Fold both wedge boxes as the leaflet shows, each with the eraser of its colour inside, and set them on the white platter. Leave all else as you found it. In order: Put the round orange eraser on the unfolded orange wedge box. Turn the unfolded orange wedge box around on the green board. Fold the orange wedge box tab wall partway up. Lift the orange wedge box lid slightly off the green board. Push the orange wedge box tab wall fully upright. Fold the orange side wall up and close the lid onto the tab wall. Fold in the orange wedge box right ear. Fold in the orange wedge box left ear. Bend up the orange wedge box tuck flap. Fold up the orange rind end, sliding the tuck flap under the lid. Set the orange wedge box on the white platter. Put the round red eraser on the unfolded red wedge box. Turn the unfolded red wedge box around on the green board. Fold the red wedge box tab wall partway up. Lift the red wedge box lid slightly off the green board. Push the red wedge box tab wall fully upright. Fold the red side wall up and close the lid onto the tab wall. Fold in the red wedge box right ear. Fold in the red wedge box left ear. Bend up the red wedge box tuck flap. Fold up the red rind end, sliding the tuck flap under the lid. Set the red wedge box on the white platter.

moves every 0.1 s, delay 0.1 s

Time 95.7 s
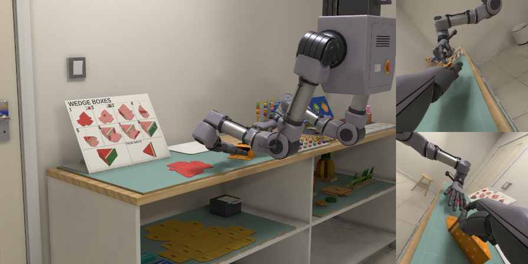C510 R565617807468593480420463452000t533578595i526610621m505540564r489537559l473536554e655596776 L534630767518596523441529425025t556396574i530360601m505353610r480355598l456378585e575593695

hold
R496501506500502499500 L496503501501502499500
R493500513501505499500 L492505503502504498500
R489499518501507498500 L486507505503507497500
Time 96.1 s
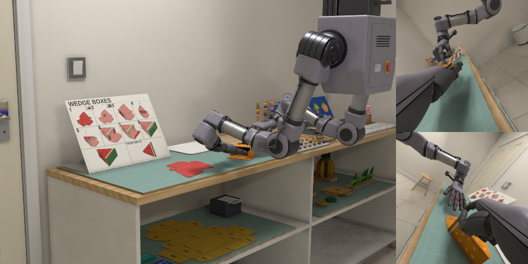C510 R564617808468593481420463453000t533578594i526610621m505540564r489537559l473536554e655596777 L534631767519595523441530425026t556396574i530360601m505350606r480355598l456378585e574592696

R488500520501508498500 L484509506504508497500
R487500520502508498500 L487512504504507497500
R488500519502508497500 L493514503503504498500
R489500517501507497500 L498516501
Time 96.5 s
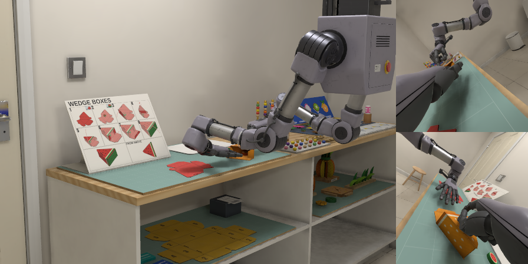C510 R558617817469594487414466463000t533578594i526610621m505540564r489537559l473536554e649595780 L528635769526593526434537434026t556396574i530360601m505350606r480355598l456378585e562587700

R491501515501506498500 L499515500
R495504510 L500509499
R498507503 L500503499
R500510500 Lm500497496
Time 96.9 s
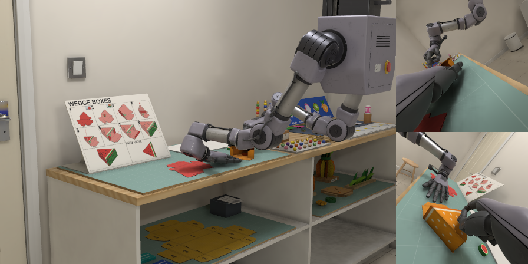C510 R555618822471595489410469468000t533578594i526610621m505540564r489537559l473536554e646594782 L528640770527593527434538435026t556396574i530360601m505349606r480355598l456378585e561586701

R500509500 Li500497496m500497495
R499506502 Li500497495m500497495
R498504504 Li500497495m500497495
R497503504 Li500500499m500497494
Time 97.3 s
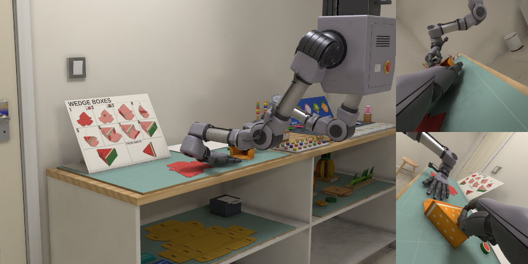C510 R555621822470595489411468468000t533578594i527612621m505540564r489537559l473536554e646594782 L528640770527593527434538435027t556396574i530359600m505349605r480355598l456378585e561586700

R497502504i500497501 L500501501m500497494
R497503504i500496501 L503501504i500499498m500500498
R498503505 L505501508i500497497m500501500
R499503503t499498501i500496502 L506501511i500497496
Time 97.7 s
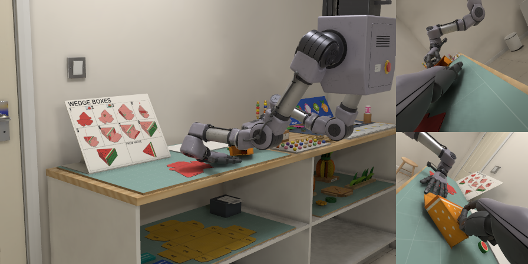C510 R553621824470595489411468468000t533579593i527612620m505540564r489537559l473536554e645593784 L528640770527593527434538435027t556396574i530360601m505348604r480355598l456378585e561586701

L507501511i500497496m500498497
R502501498t499497503i500496502 L505501507i500497496m500497496
R503498496
R502493496t500498503 Lm500497495
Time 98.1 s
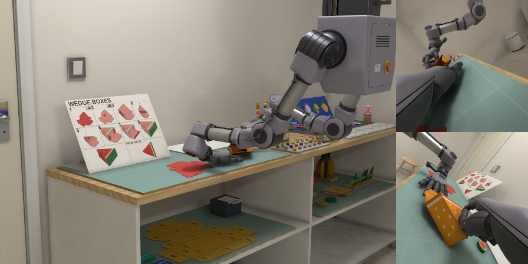C510 R553620825470595489411468468000t532578594i527611621m505540564r489537559l473536554e645593784 L530640774527592527434538435028t556396574i530358599m505348605r480355598l456378585e562586704

R500489496500499501500t501500501 Lm500497495
R498491491498497504500t501501499i500499500 Lm500497495
R496497484496495507500i500502499 Li500498498m500497495
R494500476495492511500 Lm500497495
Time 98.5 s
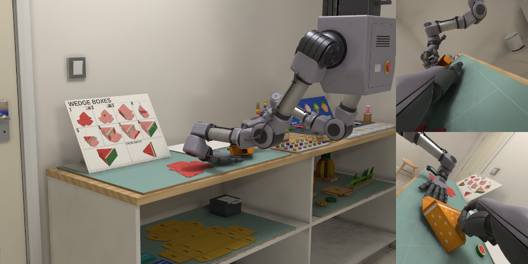C510 R553617823468594488412466467000t533577595i526607622m505540564r489537559l473536554e645593784 L530641774527593527434538435028t556396574i530358599m505348604r480355598l456378585e563586704

R492501472494490513500 Li500498497m500497494
R492501472494490513500 Li500498497m500497496
R493501475495492512500 Li500499499m500498497
R495504482496494509500 Li500501501
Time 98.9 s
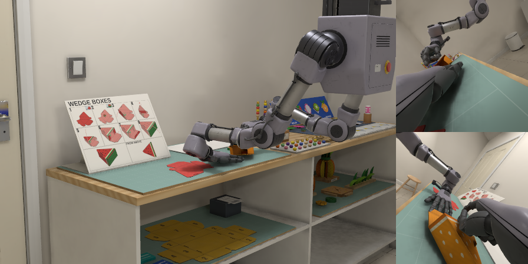C510 R550617812456586476424450460000t533578594i526609622m505540564r489537559l473536554e647594781 L530641774527593526434538435030t556396574i530356596m505347602r480355598l456378585e563586704

R497507489497496505500
R499509495 Li500501501m500499499
R500511498 Lm500499498
R500511498 Lm500497496
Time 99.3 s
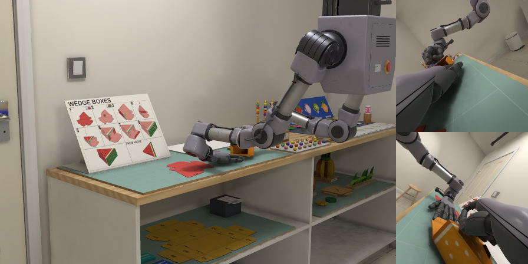C510 R548619806450581470431442457000t533578594i526610621m505540564r489537559l473536554e648594780 L530640774527593527434538435029t556396574i530357597m505347603r480355598l456378585e563586704

R500510499 Lm500499498
R501510498 Lr500499499
R502511498500500500500t500497503 Lm500499497
R503511497 Lm500498496r500500499
